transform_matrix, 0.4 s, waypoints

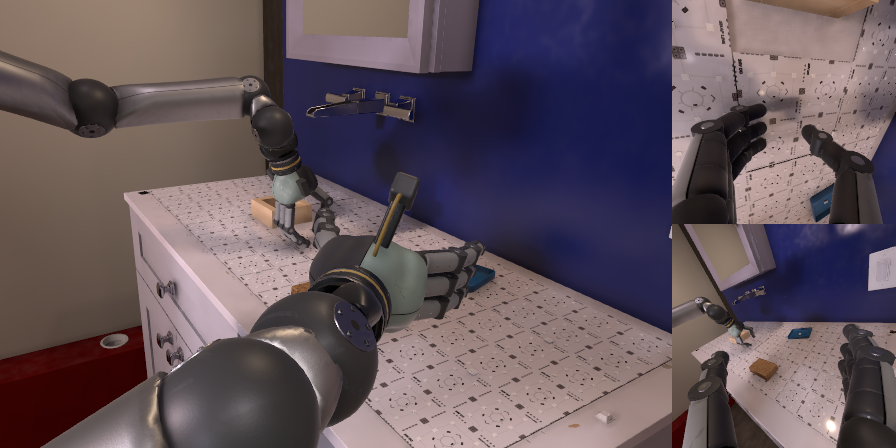R 540 -285 1116, 76 64 -7, 61 -75 -23, 126, tips 0 -75 145, 23 74 147, 0 74 147, -23 74 147. L 752 245 923, 37 0 -93, 93 -2 37, 40, tips 0 30 145, 23 -28 146, 0 -28 147, -23 -28 146. Camera 227 -668 1311, 51 79 -34, 85 -53 3
right matrix: 0.202 0.615 0.762 0.540 -0.132 -0.754 0.643 -0.285 0.970 -0.230 -0.071 1.116; gripper: 0.126; thumb: 0.000 -0.075 0.145; index: 0.023 0.074 0.147; middle: 0.000 0.074 0.147; ring: -0.023 0.074 0.147
left matrix: 0.022 0.930 0.367 0.752 1.000 -0.024 0.001 0.245 0.009 0.367 -0.930 0.923; gripper: 0.040; thumb: 0.000 0.030 0.145; index: 0.023 -0.028 0.146; middle: 0.000 -0.028 0.147; ring: -0.023 -0.028 0.146

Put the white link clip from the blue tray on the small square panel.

right matrix: 0.201 0.615 0.762 0.540 -0.131 -0.754 0.643 -0.285 0.971 -0.229 -0.071 1.116
left matrix: 0.022 0.940 0.340 0.739 1.000 -0.023 0.001 0.243 0.008 0.340 -0.940 0.976; index: 0.023 -0.029 0.146; middle: 0.000 -0.029 0.146; ring: -0.023 -0.028 0.147
